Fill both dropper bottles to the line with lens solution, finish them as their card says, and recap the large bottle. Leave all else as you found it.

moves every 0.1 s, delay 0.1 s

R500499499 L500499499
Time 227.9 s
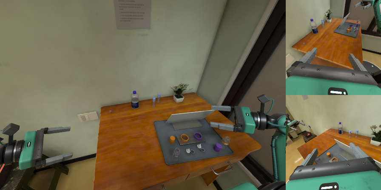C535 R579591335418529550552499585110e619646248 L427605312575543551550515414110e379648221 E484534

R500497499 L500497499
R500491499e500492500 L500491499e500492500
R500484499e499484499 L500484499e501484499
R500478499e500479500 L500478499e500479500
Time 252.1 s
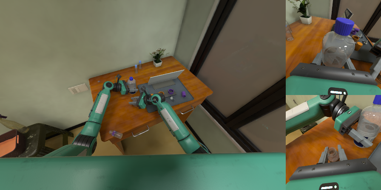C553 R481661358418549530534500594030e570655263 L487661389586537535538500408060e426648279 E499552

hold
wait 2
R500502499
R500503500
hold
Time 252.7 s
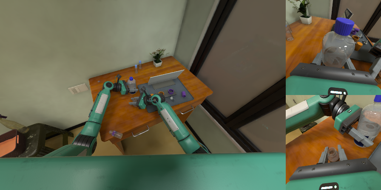C552 R480662358418549530534500594030e570655263 L487661389586537535538500408060e426648280 E499552

R500504499500500500500
hold
hold
R500502499
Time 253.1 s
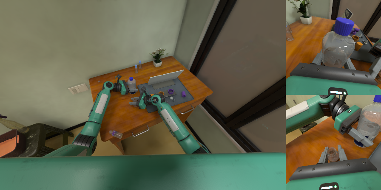C552 R480662358418548530534500594030e570655263 L487661390586537535538500408060e426648280 E499552

R500501499500500500524
hold
hold
hold
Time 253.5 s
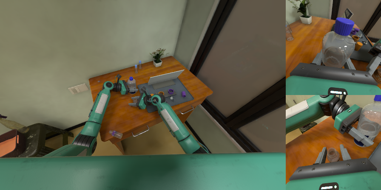C553 R481662358418548530534500594054e570655262 L487661389586537535538500408060e426648280 E499552

R501498499
R503497499
R507496497
R513492495
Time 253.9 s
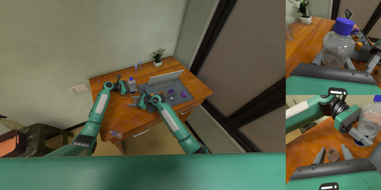C553 R481662357418548530534500594054e571655262 L487661389586537535538500408060e426648280 E499552

R518488493e510501495
R522487492
R524486492
R523486492
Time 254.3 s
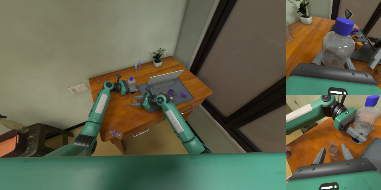C553 R488657355418548530534500594054e576656259 L487661389586537535538500408060e426648280 E499552

R521488492
R514491494
R508494497
R504497499
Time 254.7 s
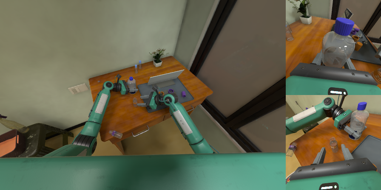C552 R497652351418548530534500594054e583655257 L487661389586537535538500408060e426648280 E499552

hold
hold
hold
R500499499
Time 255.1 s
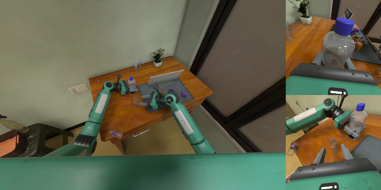C553 R498652351418548530534500594054e584655257 L487661389586537535538500408060e426648280 E499552

R500496499e497497500 L500502500e500495502
R500493499e497494500 Le500492502
R500490499e498490501 Le502490501
R500488499e499488501 Le503488500
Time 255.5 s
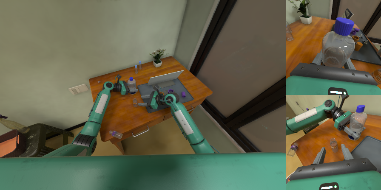C552 R498651351418548530534500594054e583655257 L487662390586537535538500408060e426648280 E499552

R500485499e499485501 Le504485500
R500483499e500483501 Le504483500
R500481499e500481501 Le504481501
R500480500e500480502 Le504480501
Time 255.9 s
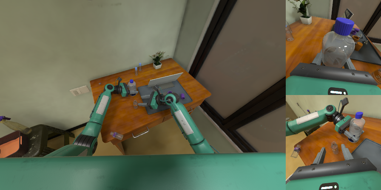C552 R498652351418548530534500594054e583654257 L487670390586537535538500408060e427647279 E499552

R500479500e500480502 Le505479502
R500479499e499480501 L500502498e505479503
R500480499e499480501 Le505478503
R500481499e500480501 Le505479504
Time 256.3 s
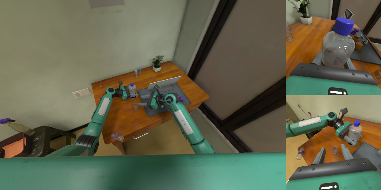C552 R498651351418548530534500594054e583654257 L487679390586537535538500408060e429647280 E499552

R500482499e500482501 L500501498e505481504
R500484499e499485501 Le504483504
R500487499e499487502 Le503486504
R500489499e500490502 L501501499e503488505
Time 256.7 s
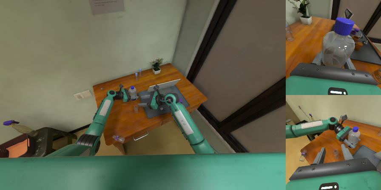C552 R498652351418548530534500594054e583654256 L487687390586537535538500408060e431647280 E499552

R500492499e500493502 L501500499e502491504
R500495500 Le502495503
hold
hold
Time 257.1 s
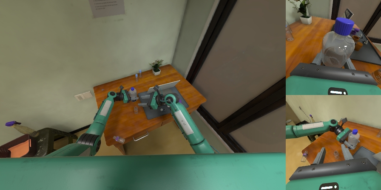C552 R498652351418548530534500594054e583655256 L487689390586537535538500408060e431648281 E499552

hold
Le494498504
L500500499e481495506
Le473493508
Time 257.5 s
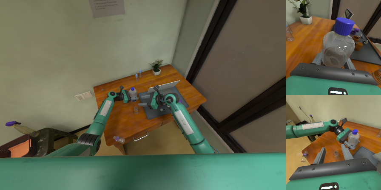C553 R498652351418548530534500594054e583655256 L487689390586537535538500408060e430647281 E499552

Le471490510
L498500499e472488512
L498499499e473487513
L498499500e476486514
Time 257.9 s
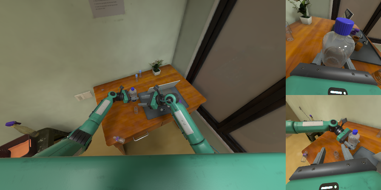C553 R498652351418548530534500594054e583655256 L488689389586537535538500408060e418644284 E499552

R500499499 Le479484515
Le482483515
Le484483515
L499498499e485482515
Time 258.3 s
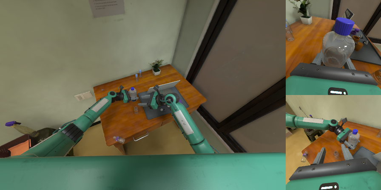C553 R498652351418548530534500594054e583655256 L487689389586537535538500407060e408637289 E499552

L499498500e488482515
Le491483515
L501497500501500500500e493483515
Le494483515
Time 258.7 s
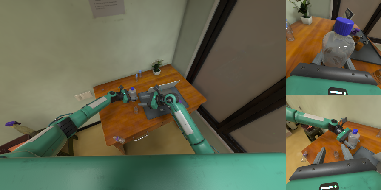C553 R498652351418548530534500594054e583655256 L487690389586537535538499407060e402630295 E499552

Le496483515
Le498487512
hold
hold
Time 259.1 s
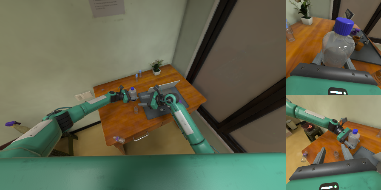C553 R498652351418548530534500594054e583655256 L487690389586537535538500408060e399623301 E499552

L500498499
hold
hold
R497502495499500498500
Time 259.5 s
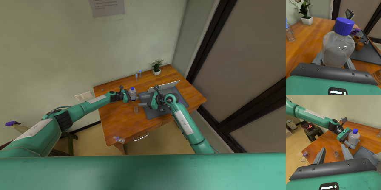C553 R498652351418548530534500594054e583655256 L487689389586537535538500407060e399622301 E499552

R492505490498500495500
R484510481497500489500
R477515472495500484500
R473518467494501481500e478503504
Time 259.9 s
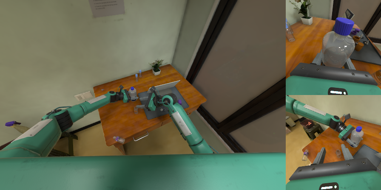C553 R494655347422556528534500594054e582655256 L487690389586537535538500407060e399622301 E499552

R472519465493501480500e472503505
R472520464493500480500e470502507
R471519464493500480500e473498514
R471519464493500479500e481492528
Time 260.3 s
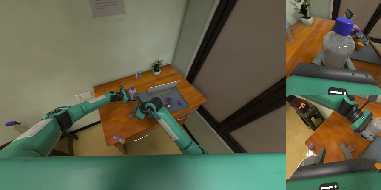C553 R481664332442579521535500594054e571656258 L487689389586537535538500407060e399622301 E499552

R473519463493500479500e485487540
R474519463493500479500e481484544
R474518464493500480500e472481543
R474517465493500481500e466478539
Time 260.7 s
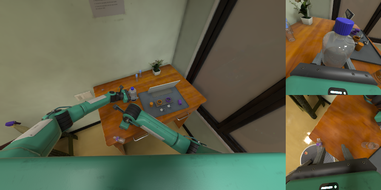C553 R467674315474596511536499593054e560650277 L487690389586537535538500407060e399622301 E499552

R476516466493500482500e462477535
R482511474494500486500e468480527
R489506483496500491500e478484518
R495502491498500496500e489490510
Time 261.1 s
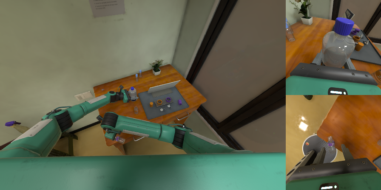C553 R458680303496600502536499593054e549643288 L488690389586537535538500407060e399622301 E499552

R499500496
hold
hold
hold
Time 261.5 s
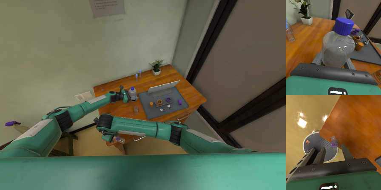C553 R456681301500600500536500593054e546640290 L487690389586537535538500407060e399622301 E499552

hold
hold
R502505500e502496507
R502513500500501500500e504492512
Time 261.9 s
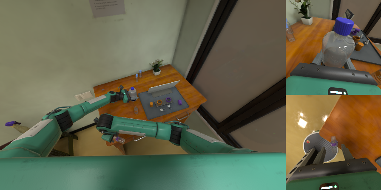C553 R456681301500600500536500593054e546640290 L487690389586537535538500407060e399622301 E499552

R503520501e505490515
R503524500500501500500e505494510
R503522500500501500500e502499502
R501517499
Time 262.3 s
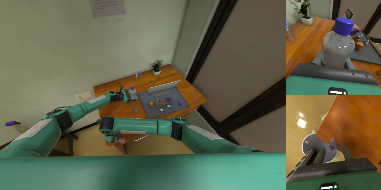C553 R457690302501600500537500593054e548637294 L487689389586537535538500407060e399622301 E499552

R501514499
R501513499
R501510499
R500505499
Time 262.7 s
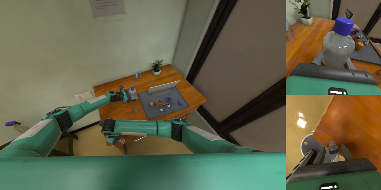C553 R457697302501600500538500593054e548638293 L487690389586537535538500407060e399622301 E499552

hold
R501500499
R501499499500500500495
hold
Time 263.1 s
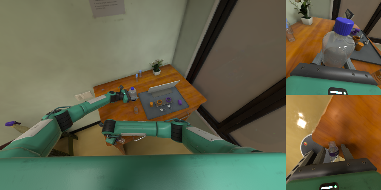C553 R457698302500600500538500593054e548639293 L487690389586537535538500407060e399622301 E499552

R501499500500500500495
hold
R501499499500500501495
hold
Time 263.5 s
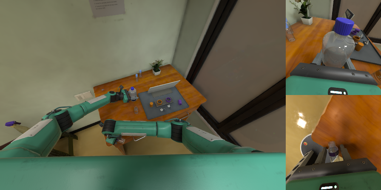C553 R457698302501600500538500593041e548639293 L487690389586537535538500407060e399622301 E499552

R501499499501500500495
hold
R500499499500500500495
hold
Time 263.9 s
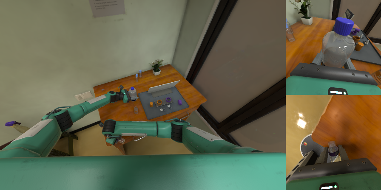C553 R457698302500600500537500593031e548639293 L487690389586537535538500407060e399622301 E499552

R501499499500500500495
hold
R501499500500500500495
hold
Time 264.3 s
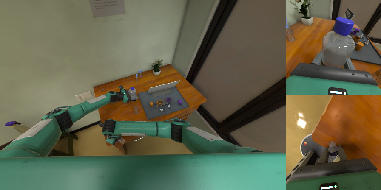C553 R457698302500600500537500593030e548639293 L487690389586537535538500407060e399622301 E499552

hold
hold
Re499505493
R500499499e498513481
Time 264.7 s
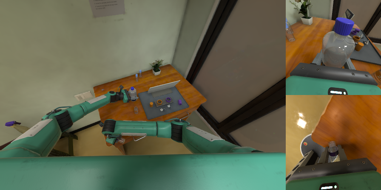C553 R457698302500600500538500593030e548638293 L487690389586537535538500407060e399622301 E499552

R500499498e496517474
Re495517472
R500498499e494516471
Re494512476
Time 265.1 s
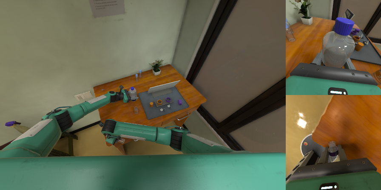C553 R457698302500600500537500593030e546647280 L487690389586537535538500407060e399622301 E499552

hold
hold
R501496500
R502490499e502495509
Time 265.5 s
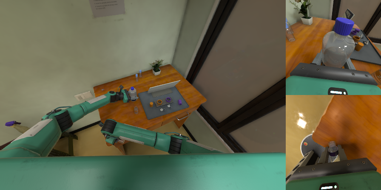C553 R457698302501600500537500593030e545648277 L487689389586537535538500407060e399622301 E499552

R502482499e504491517
R502476500e504488523
R502473500e504485528
R502472500500500501500e505482530
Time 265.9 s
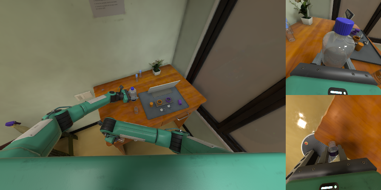C553 R457691302500600500537500593030e547645283 L487690389586537535538500407060e399622301 E499552

R503477503501500505500e512483526
R505484506503500509500e522488520
R508492509505500513500e531496510
R509497512506500516500
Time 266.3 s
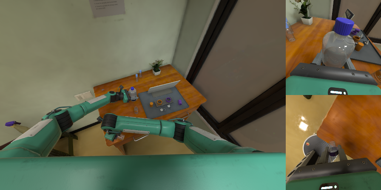C553 R458681304493600503538500593030e553639294 L488690389586537535538500407060e400622301 E499552

R509499513506501518500
R508499513507500519500
R508499513507500519500
R509499513507500518500
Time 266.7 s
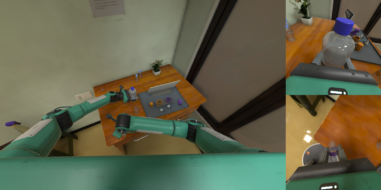C553 R462681310468594513538500593030e570640292 L487690389586537535538500407060e399622301 E499552

R510498513507500518500
R509498513507500518500
R509497513507500519500e531507475
R509497513507500519500
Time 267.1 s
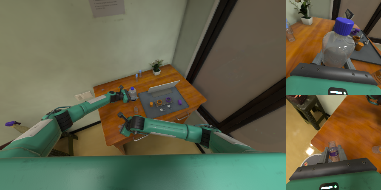C553 R466680316444580523538500593030e586642284 L487690389586537535538500407060e399622301 E499552

R510497512507500518500
R510496513507501518500
R510496513506500519500
R510496512507500519500e517499484
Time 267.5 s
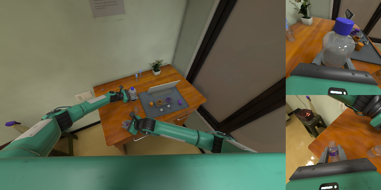C553 R470679322425559531538500592030e598643274 L487689389586537535538500407060e399622301 E499552

R510495512507500518500e513501485
R510495511507500518500e512495497
R510495512507500519500
R512496514507501518500
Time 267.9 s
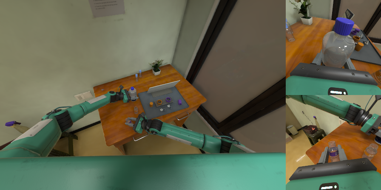C553 R475677327412533535537500593030e605642269 L487689389586537535538500407060e399622301 E499552

R512496513507501517500
R511497510506500516500
R507504506504499511500
R503510502502499505500
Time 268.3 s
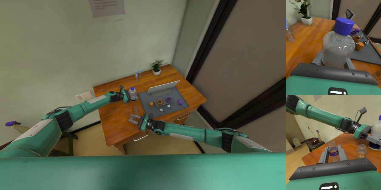C553 R480676333408505538538500592030e608636278 L487690389586537535538500407060e399622301 E499552

R500508499
hold
hold
hold
